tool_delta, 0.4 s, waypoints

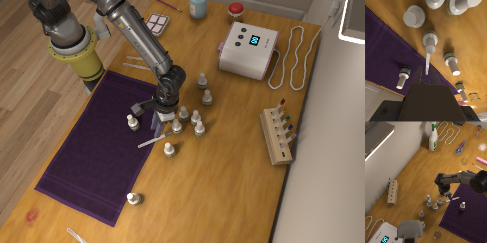R -138 715 324, -32 94 -13, 39 0 -92, 20. Camera 775, -7 89 44, 100 7 0

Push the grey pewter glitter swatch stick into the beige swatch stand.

R514505537499497497500
